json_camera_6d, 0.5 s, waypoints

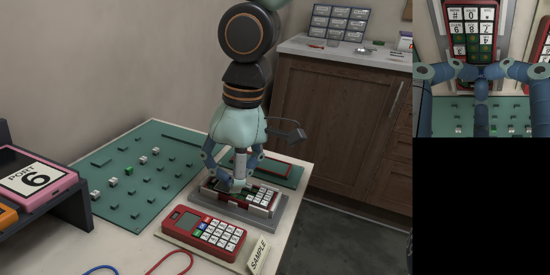R 43 78 524, -7 89 46, -83 20 -51, 9, tips 0 -12 133, 11 6 133, -11 7 133. Base. Camera 345, 6 -88 -46
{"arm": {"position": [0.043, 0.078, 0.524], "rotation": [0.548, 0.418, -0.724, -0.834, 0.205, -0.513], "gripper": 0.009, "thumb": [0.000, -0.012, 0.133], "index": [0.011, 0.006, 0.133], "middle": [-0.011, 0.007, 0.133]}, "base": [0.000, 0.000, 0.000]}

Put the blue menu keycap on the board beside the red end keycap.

{"arm": {"position": [0.061, 0.081, 0.530], "rotation": [0.543, 0.421, -0.727, -0.838, 0.205, -0.506], "gripper": 0.000, "thumb": [0.000, -0.008, 0.130], "index": [0.005, 0.003, 0.129], "middle": [-0.005, 0.004, 0.128]}, "base": [0.000, 0.000, 0.000]}
